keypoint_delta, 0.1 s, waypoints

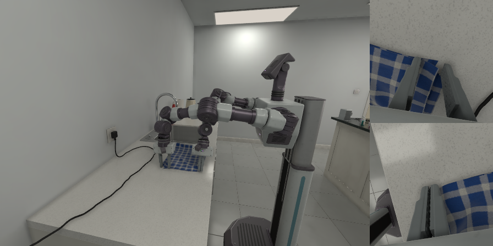R 86 476 776, -11 92 -37, -98 -4 21, 2. L -103 474 819, 5 100 -8, -98 6 18, 34. Camera 1387, 0 26 97, 100 -1 0

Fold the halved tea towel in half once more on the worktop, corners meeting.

R500506500496502504505502502 L499506498496500500504500498
